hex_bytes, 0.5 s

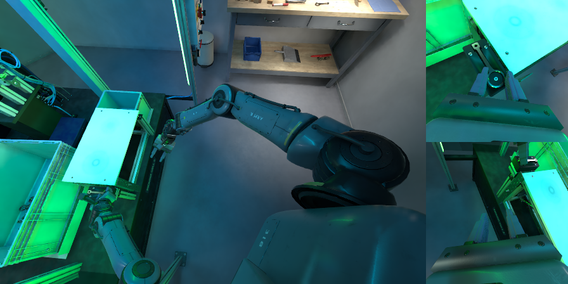R -301 814 285, -54 70 -47, -84 -45 30, 40. L -558 859 103, -50 72 49, 70 0 72, 39. Base. Camera 895, 0 91 42, 100 0 0

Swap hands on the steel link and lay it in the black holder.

8008048028008178109287ED8038068008008006B7800800800
